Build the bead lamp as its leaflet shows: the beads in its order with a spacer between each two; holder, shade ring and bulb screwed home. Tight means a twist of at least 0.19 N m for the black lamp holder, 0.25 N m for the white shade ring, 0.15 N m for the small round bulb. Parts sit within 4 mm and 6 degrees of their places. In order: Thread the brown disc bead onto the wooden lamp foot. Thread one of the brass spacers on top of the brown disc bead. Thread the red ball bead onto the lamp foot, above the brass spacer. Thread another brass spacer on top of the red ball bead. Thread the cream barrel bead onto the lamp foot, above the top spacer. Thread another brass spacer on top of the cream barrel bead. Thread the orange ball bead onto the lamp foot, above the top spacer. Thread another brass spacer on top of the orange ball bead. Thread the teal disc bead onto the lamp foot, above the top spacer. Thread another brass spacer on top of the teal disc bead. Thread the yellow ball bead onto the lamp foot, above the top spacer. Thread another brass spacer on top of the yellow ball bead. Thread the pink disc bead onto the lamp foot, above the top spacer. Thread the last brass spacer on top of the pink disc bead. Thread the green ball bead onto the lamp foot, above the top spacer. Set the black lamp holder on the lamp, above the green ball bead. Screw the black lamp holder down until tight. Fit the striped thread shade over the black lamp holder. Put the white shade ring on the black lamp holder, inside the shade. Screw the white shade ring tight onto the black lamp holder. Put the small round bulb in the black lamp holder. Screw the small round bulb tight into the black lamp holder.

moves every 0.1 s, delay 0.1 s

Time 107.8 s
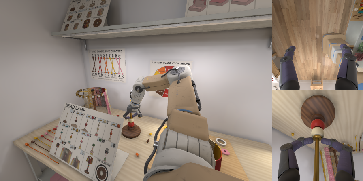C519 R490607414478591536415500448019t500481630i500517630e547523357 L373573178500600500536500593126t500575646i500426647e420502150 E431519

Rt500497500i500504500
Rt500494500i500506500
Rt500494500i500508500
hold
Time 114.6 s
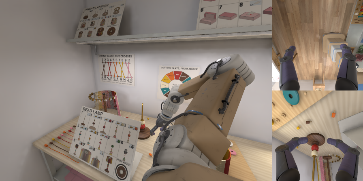C519 R534616384481595527419500441049t500467631i500532632e574513333 L372573178500600500536500593126t500575646i500426647e419502152 E431519

R526523457493494495500
R524525459493494495500
R522525462494495495500
R517523469495496496500
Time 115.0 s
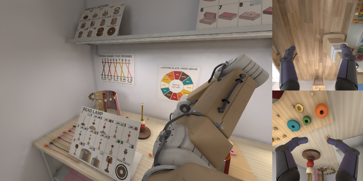C519 R546627366486598516424500435049t500467631i500532632e578514329 L372573178500600500536500593126t500575646i500426647e419502152 E431519

R513520476496497497500
R508514486498498498500
R504509493
R502504497
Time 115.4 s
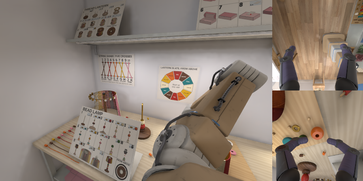C519 R551636356490599510428500431049t500467631i500532632e579518330 L372573178500600500536500593126t500575646i500426647e419502152 E431519

hold
hold
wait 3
R500499500
hold
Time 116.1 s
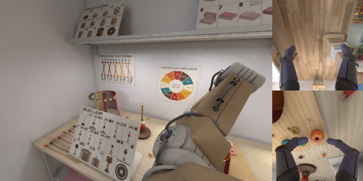C519 R552637355490599510428500431049t500467631i500532632e579519331 L372573178500600500536500593126t500575646i500426647e419502152 E431519

hold
R501503499
R501508499
R501510500e503511504
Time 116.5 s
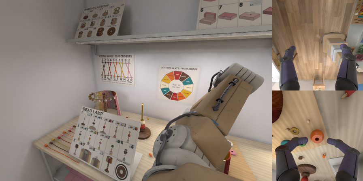C519 R552639356490599510428500431049t500467631i500532632e579519332 L372573178500600500536500593126t500575646i500426647e419502152 E431519

R501510500
R501508499
R500505499
hold
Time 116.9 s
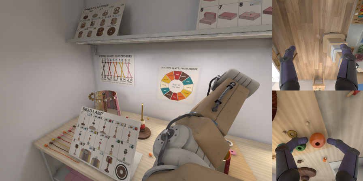C519 R552643356490599510428500431049t500467631i500532632e580524333 L372573178500600500536500593126t500575646i500426647e419502152 E431519

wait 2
R501499499t500505499i500495499
hold
Ri500496499
Rt500506500i500495500
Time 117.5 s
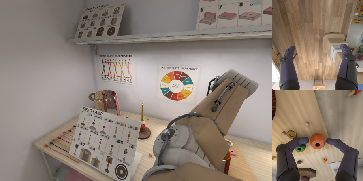C519 R552644356490599510428500431042t500470630i500529631e580524334 L372573178500600500536500593126t500575646i500426647e419502152 E431519

Rt500503499i500498499
Rt500506498i500493497
Rt500508496i500487494
Rt500509496i500485494
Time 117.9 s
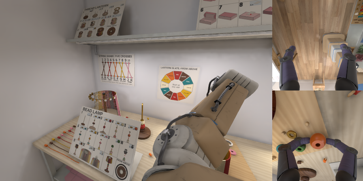C519 R552644356490599510428500431037t500474630i500527630e580524334 L372573178500600500536500593126t500575646i500426647e419502152 E431519

hold
hold
R500493499
R500487500
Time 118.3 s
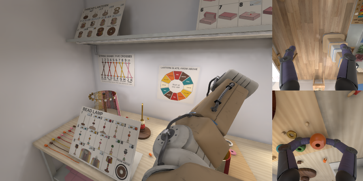C519 R552644356490599510428500431035t500475629i500526630e580524334 L372573178500600500536500593126t500575646i500426647e419502152 E431519

R498477505
R495467511500501500500
R491461519500503500500
R487460526500504500500
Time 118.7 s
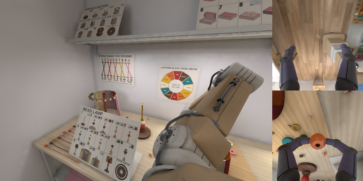C519 R550635358491599510427500431035t500475629i500526630e578517331 L372573178500600500536500593126t500575646i500426647e419502152 E431519

R485460529500504500500
R484459529500505501500
R484459528500505501500
R485459526500505500500
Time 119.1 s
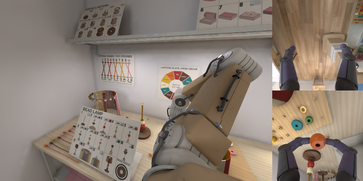C519 R544618370491599511423500436035t500475629i500526630e573508330 L372573178500600500536500593126t500575646i500426647e419502151 E431519

R484458525500505500500
R483459524500505501500e488492504
R483458524500505501500e494501507
R483458524500505500500e494506512
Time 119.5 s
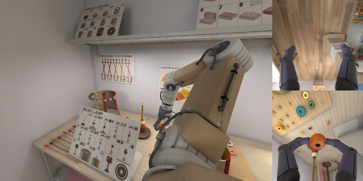C519 R537600382492599511419500442035t500475629i500526630e567502331 L372573178500600500536500593126t500575646i500426647e419502151 E431519

R483460525500505500500e486502516
R481460526500506500500
R480464528500507500500
R478467532501507500500
